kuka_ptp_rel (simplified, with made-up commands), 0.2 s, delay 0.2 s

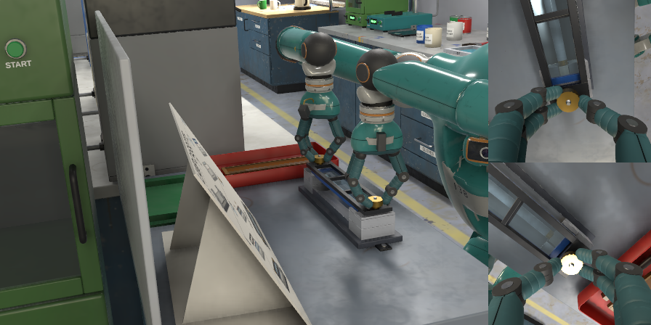R joints 87 101 -36 141 111 -93 132, 337 -273 908, 1 0 -100, 42 -91 0, 17, tips 0 -17 145, 12 15 146, -12 18 146. L joints 121 40 -67 105 -81 98 -120, 426 -17 906, 0 0 -100, -83 55 0, 17, tips 0 18 145, 12 -16 146, -12 -16 146. Torso joints 352. Base. Camera 1182 711 1334, -52 -79 -32, -83 56 -6

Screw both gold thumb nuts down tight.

R: PTP_REL {A1 1.53, A2 -0.08, A3 1.05, A4 -0.96, A5 1.99, A6 -1.80, A7 -0.09}
R: GRIP(24.8)
R: SET_thumb({thumb_x 0.0, thumb_y -3.3, thumb_z 0.2})
R: SET_index({index_x 0.0, index_y 3.0, index_z 0.3})
R: SET_middle({middle_x 0.0, middle_y 3.2, middle_z 0.3})
L: PTP_REL {A1 1.15, A2 0.07, A3 0.82, A4 -0.58, A5 1.29, A6 0.99, A7 -0.05}
L: GRIP(24.9)
L: SET_thumb({thumb_x 0.0, thumb_y 3.1, thumb_z 0.5})
L: SET_index({index_x 0.0, index_y -3.4, index_z 0.4})
L: SET_middle({middle_x 0.0, middle_y -3.4, middle_z 0.3})
